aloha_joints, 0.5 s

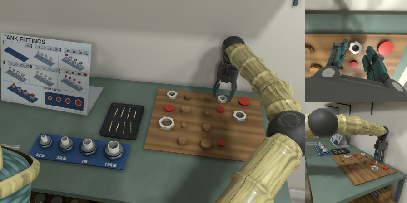R joints 109 40 61 61 -69 -83 34, 942 -427 53, 0 0 -100, -30 -95 0, 52. Torso joints 510. Base. Camera -39 -262 869, 73 11 -67, 14 -99 -1
[1.908, 0.693, 1.061, 1.068, -1.205, -1.448, 0.595, 0.46, 0.510, 0.000, 0.000, 0.000]

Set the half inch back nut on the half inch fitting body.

[1.890, 0.690, 1.049, 1.072, -1.203, -1.419, 0.598, 0.46, 0.510, 0.000, 0.000, 0.000]
